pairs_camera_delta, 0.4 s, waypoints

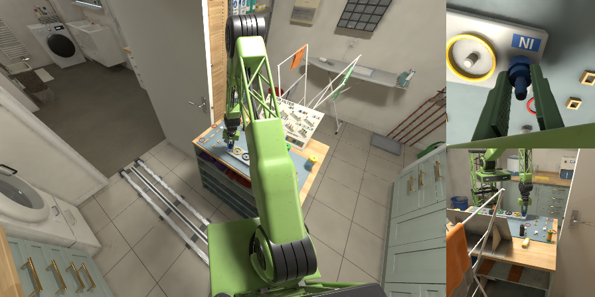R 55 -21 1136, 0 64 77, -98 -16 13, 24. Base. Head -8 50. Camera 1758, 0 -64 -77

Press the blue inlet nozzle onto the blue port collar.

position x=+0 y=-2 z=-2 grip=+15 | base forward=+0 left=+0 turn_left=+0.0 | head pan=+0.1 tilt=+0.0
